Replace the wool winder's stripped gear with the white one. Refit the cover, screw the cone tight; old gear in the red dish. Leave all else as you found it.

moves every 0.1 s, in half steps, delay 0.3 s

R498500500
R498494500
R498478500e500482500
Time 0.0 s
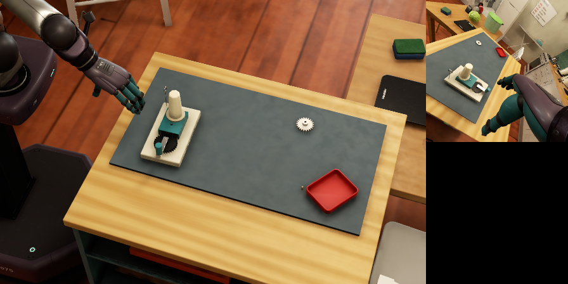C553 R439833536500600500596500473096t515488623i521606624m504606625r487607622l472604602e344763595

R500460498e500464500
R500448498e500450500
R498448498e502446500
R498460500e500454500
hold
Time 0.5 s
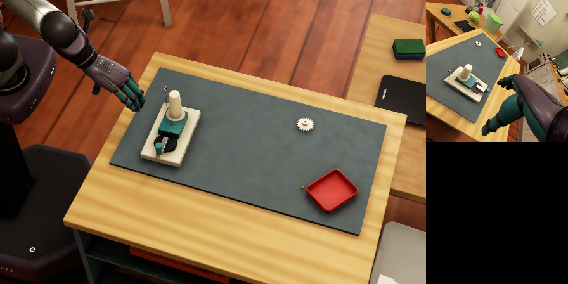C553 R439829536500600500596500473096t515488623i521606624m504606625r487607622l472604602e344759595

hold
hold
hold
B500499500
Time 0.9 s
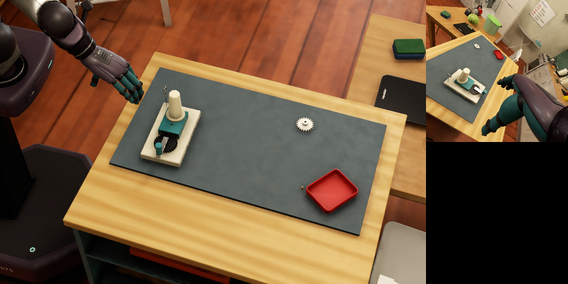C553 R438823536500600500596500473096t515488623i521606624m504606625r487607622l472604602e344753595

B500494502
B499487505
B498478509
B498470512
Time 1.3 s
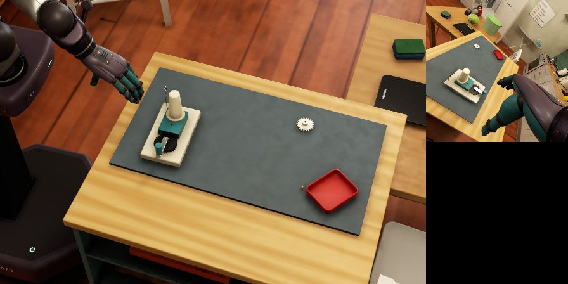C553 R439823536500600500596500473096t515488623i521606624m504606625r487607622l472604602e344753594

B498463515
B497456517
B497450520
B497444522
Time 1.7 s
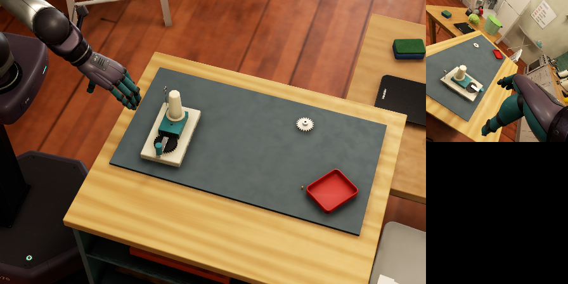C553 R436823527500600500597500476096t515488623i521606624m504606625r487607622l472604602e340753583

B497440524
B496435525
B496432527
B497430528
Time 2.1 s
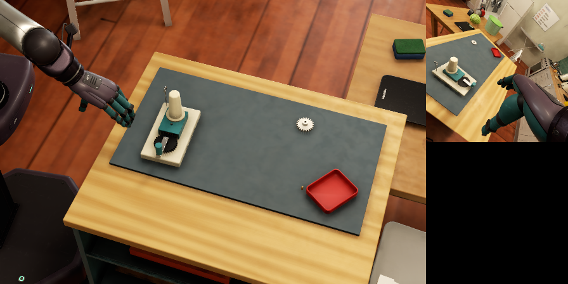C553 R433823512500600500598500483096t515488623i521606624m504606625r487607622l472604602e334753561

B497428528
B496427529
B496428529
B496430528
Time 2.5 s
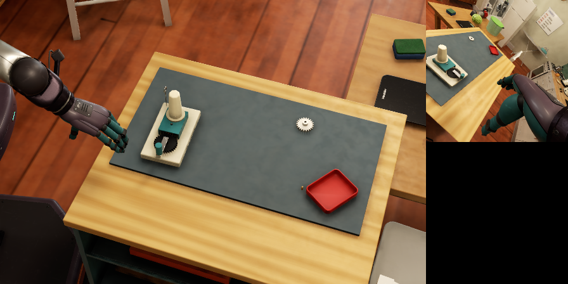C553 R431823492500600500600500491096t515488623i521606624m504606625r487607622l472604602e327753533

B496432527
B497434526
B497438524
B497443522
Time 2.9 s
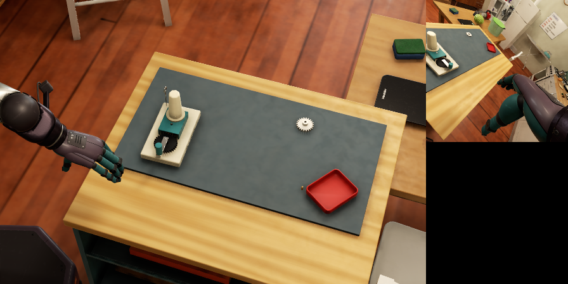C553 R430823471500600500600500499096t515488623i521606624m504606625r487607622l472604602e323753503

B497449520
B497455518
B498462516
B498469513
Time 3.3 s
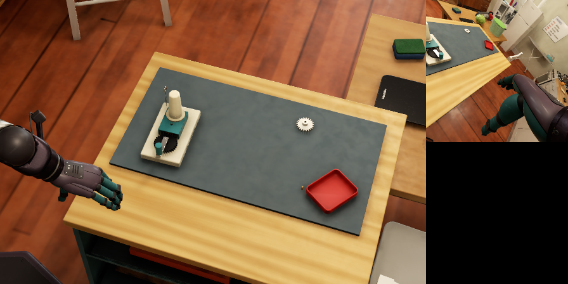C553 R430823454500600500600500506096t515488623i521606624m504606625r487607622l472604602e322753479

B498477509
B499484506
B500492503
B501496503
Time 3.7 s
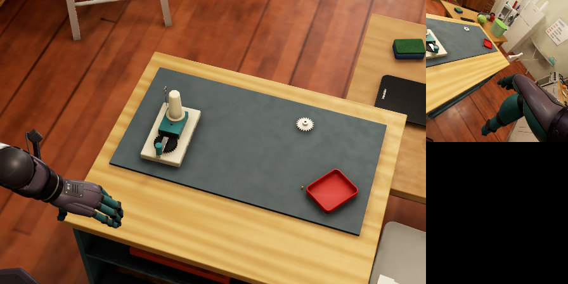C553 R431823445500600500600500510096t515488623i521606624m504606625r487607622l472604602e322753465

B503493508
B506486517
B509478525
B512471533
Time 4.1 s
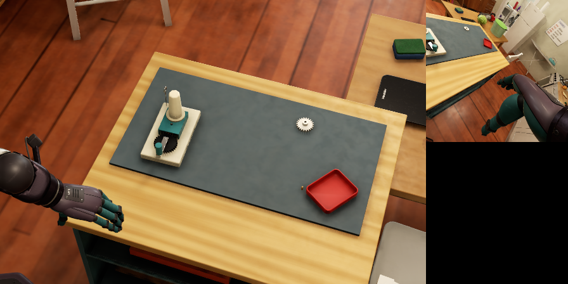C553 R432823444500600500599500511096t515488623i521606624m504606625r487607622l472604602e323753463

B515465540
B518460547
B520455553
B523450559
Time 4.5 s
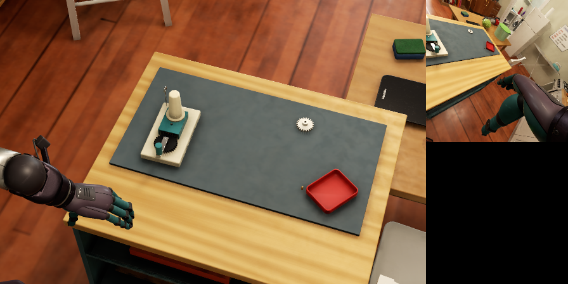C553 R439823444500600500598500521096t515488623i521606624m504606625r487607622l472604602e329753453

B525446564
B527442568
B528439572
B530437575
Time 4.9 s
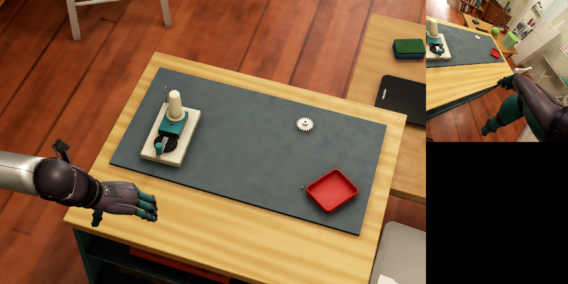C553 R451823446500600500594500535096t515488623i521606624m504606625r487607622l472604602e338753440

B531435577
B532434577
B531434578
B531435577
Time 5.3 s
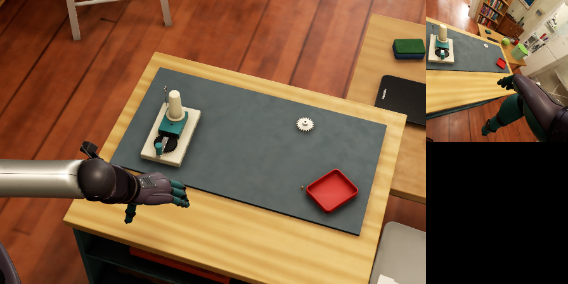C553 R469823453500600500582500557096t515488623i521606624m504606625r487607622l472604602e364753418

B531436576
B530438573
B528441570
B526444567
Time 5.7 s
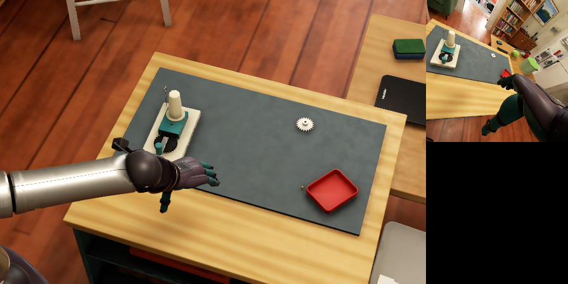C553 R484823463500600500567500574096t515488623i521606624m504606625r487607622l472604602e390753406

B524448562
B522452556
B519457550
B516463544
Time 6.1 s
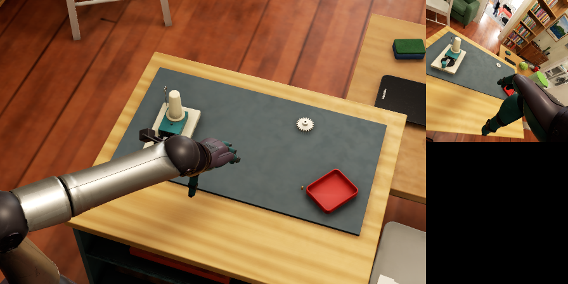C553 R496823475500600500551500586096t515488623i521606624m504606625r487607622l472604602e414753400

B513469537
B511475529
B508482521
B505489513
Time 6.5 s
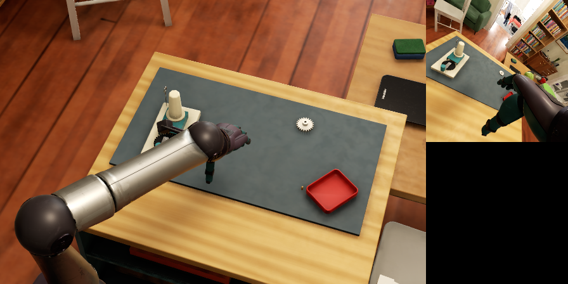C553 R501823483500600500540500591096t515488623i521606624m504606625r487607622l472604602e427753398

B502495506
hold
hold
hold
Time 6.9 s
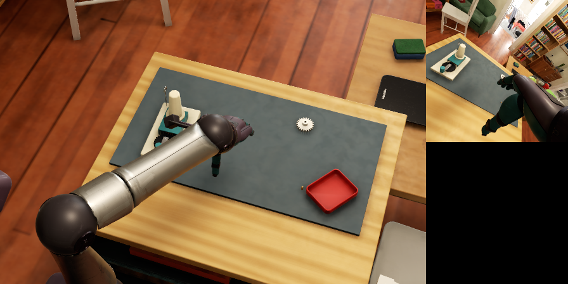C553 R503823488500600500535500594096t515488623i521606624m504606625r487607622l472604602e436753399

hold
hold
Rr500499500
Ri501500500m501500500r500480501l501492504
Ri502500500m502500500r501448487l503463506
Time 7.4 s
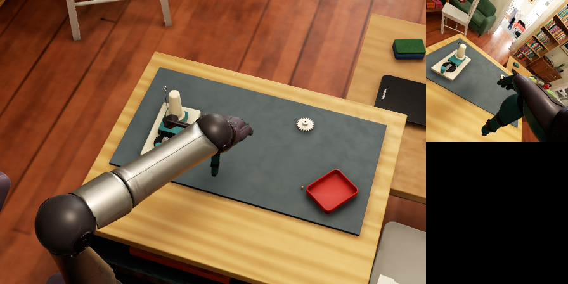C553 R503823487500600500535500594096t515488623i521606624m504606625r487607622l472604602e436753398

Ri502500500r502437457l507439486
Rr502458447l506446460
Rr502486461l505473456
Rr501499487l501496474
Rr500500498l500500491
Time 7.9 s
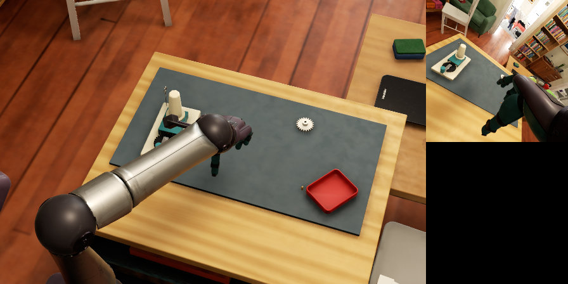C553 R503823487500600500535500594096t515488623i523605624m506606625r488554607l474565607e436753398

R498500502t500505501i501493501m500494500r500500497l500501494
R492502518500506500500t500512501i501485501m500488500
R480504541500512500500t500513501i500486501m500488500
R468510570500524500500t500513500i500489500m500488500
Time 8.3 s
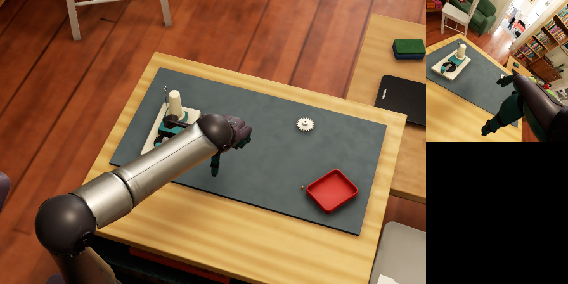C553 R503823487500600500535500594096t515488623i523605624m506606625r490540570l479538563e436753398

R456514593500532500500t500512500i500489500m500488500
R447518609500538500500t500513500i500489500m500488500
R445518616502542500500t500511500i500491500m501488500
R445520616502546500500t500509500i500497500m500496500r500500499
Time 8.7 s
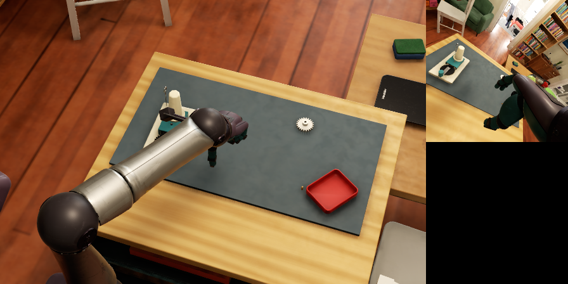C553 R500824495500600499543501590071t515504624i524588626m506591625r490540566l479539559e438753402

R446520613502546500500t500502500i500497500m500496500
R447522609502548500500t500504499i500495499m500496499
R449524609502548500500t501517497i499489498m500489497r500501498l500500498
R449526607502548500500t500505500i500497500m500497500r500501500l501500500
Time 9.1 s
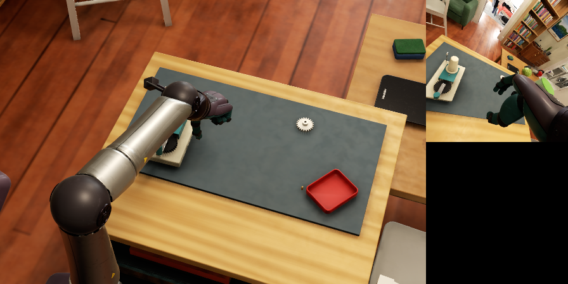C553 R492827511500600499560501580048t515516624i524578626m506579625r490540566l479539559e442754410

R449528609502546500500t500496501i500504501m500503501r500500501l500500501
R447532609502546498500
R447538609502546498500
R448546605502544498500
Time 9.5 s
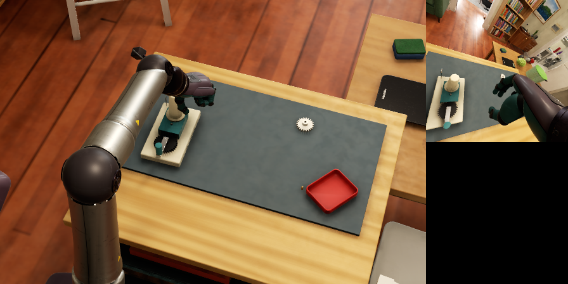C553 R483832531499600499581501559031t516526623i523571625m506573624r490541565l479539559e443758432

R451554596502540500500
R464556571500532500500
R479552545500522500500
R490536520
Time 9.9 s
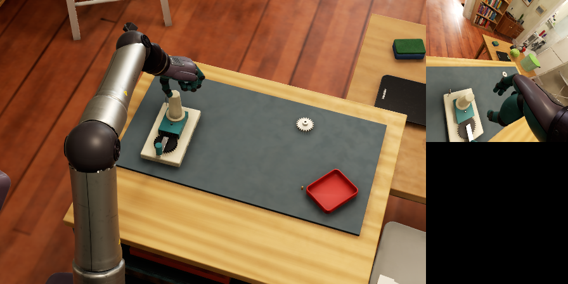C553 R474838550500600500593500537044t515518624i524577626m506577625r490540566l478539560e439769453

hold
hold
R502500498
hold
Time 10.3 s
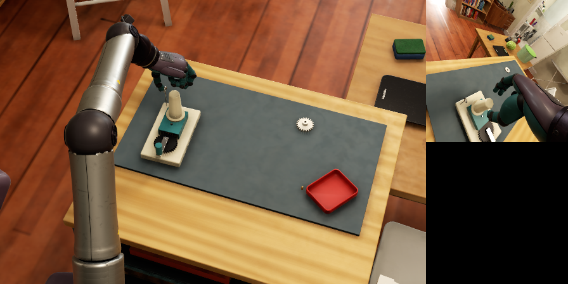C553 R470846558500600499597500525044t515517624i524577626m506577625r490540566l478539560e437775461

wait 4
R503496495
hold
hold
R501498496
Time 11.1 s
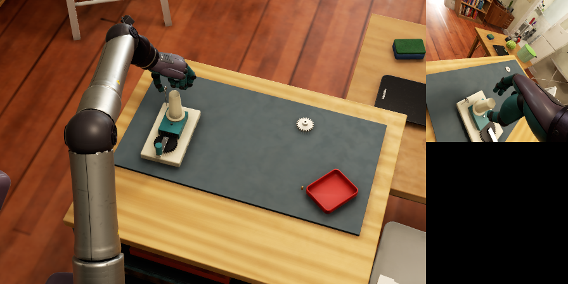C553 R470846558500600500597500525044t515517624i524577626m506577625r490540566l478539560e437775461

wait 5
R505512495
R507528494502500502500
R507546494
R505552497t500504500i500496500m500495500
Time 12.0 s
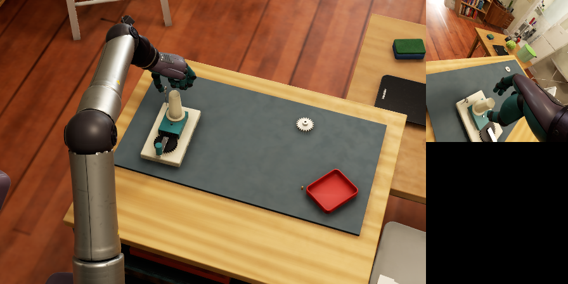C553 R471846557500600500597500525044t515517624i524577626m506577625r490540566l478539560e437775461

R504552497t500510499i500495499m500496499r500500499l501500499
R502544498t500505500i500495500m500496500r499500500l501500500
R501530496t500504500i500495500m500495500r499500500
Rt500502500i500496500m500494500r500500501
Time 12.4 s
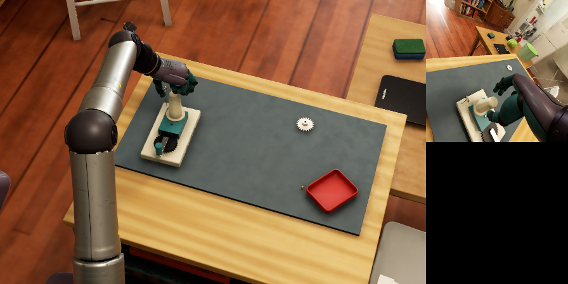C553 R471853557500600500597500525040t515519624i524575626m506575625r490540566l478539560e437776462

R502502498t500503500i500495500m500495500
Rt500499500i500495500m500496500
Rt500504499i500498500m500499500r500500499
Rt501519495i499493498m500493497r500500497l500500498
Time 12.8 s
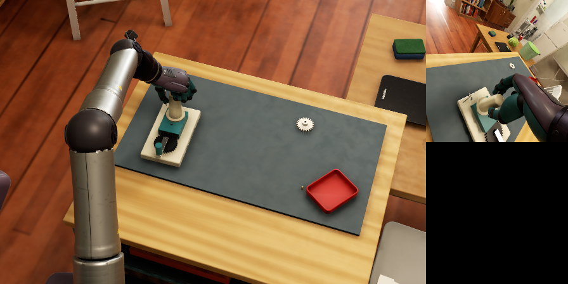C553 R471858557500600500597500525029t515525624i524569625m506568625r490540566l479539560e437777463

Rt503532488i498487495m499487494
Rt504535485i498485494m499485493r500500497l501500497
R502498498500480500500t504534486i498484494m499484493r500500497
R504496497500442500500t504533487i498484495m500484494r500500497l501500497
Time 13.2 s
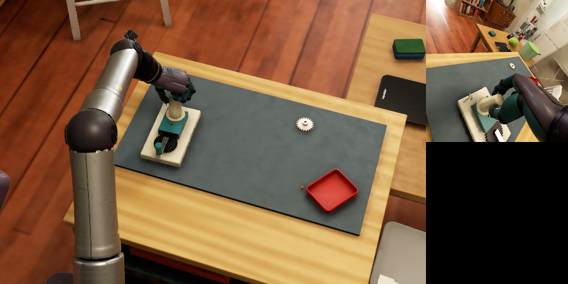C553 R471858557499600500597500525024t515527624i523565625m506566624r490540564l479539558e437777463

R504498497500406500500t503532487m500485494r500500497
R504498497502384500500t503529489i498486496m501486495r500500497l500500498
R502498498502376500500t502525492i498489497m500489496r500500497l500500498
R502500498502376500500t501522493i499491497m500491497l500500498
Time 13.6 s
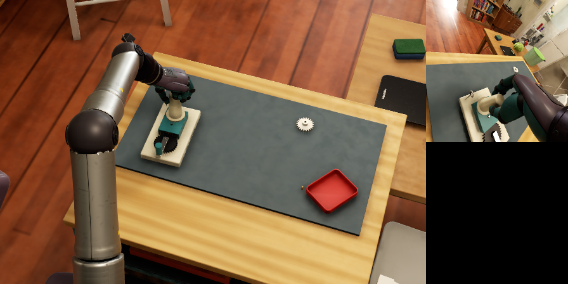C553 R471858557499600500588501548023t515528624i524565625m505566624r490540561l479539555e440773459

R502500498502376500500t501517495i499493498m500493498r500501498l500501498e652506456
R502500498502378500500t500516496
R502500498502378500500l500501499
R502498498504376501500t501519495i499492498m500492497r499501499l500501499
